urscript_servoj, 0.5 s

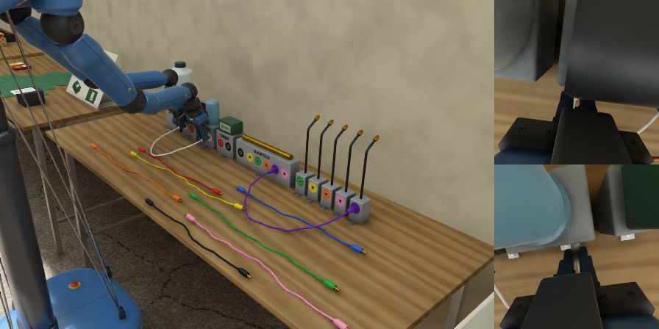R joints -20 34 53 -5 -68 21, 663 -27 60, 33 3 -95, 0 -100 -3, 14. L joints -5 36 51 2 -77 5, 666 154 60, 17 -4 -99, -1 -100 4, 14. Torso joints 742. Base. Camera -423 -1583 822, 59 69 -43, 76 -65 0
servoj([-0.3405, 0.5863, 0.9244, -0.0862, -1.1936, 0.3614]) # right
rq_move(218) # right
servoj([-0.0943, 0.6241, 0.8874, 0.0266, -1.3469, 0.0879]) # left
rq_move(216) # left
set_torso([0.742])
set_base([0.000, 0.000, 0.0000])

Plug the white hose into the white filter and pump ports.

servoj([-0.3298, 0.6464, 0.8387, -0.0845, -1.1438, 0.3562]) # right
rq_move(255) # right
servoj([-0.0928, 0.7497, 0.6490, 0.0222, -1.1879, 0.0838]) # left
rq_move(255) # left
set_base([-0.001, 0.000, 0.0000])
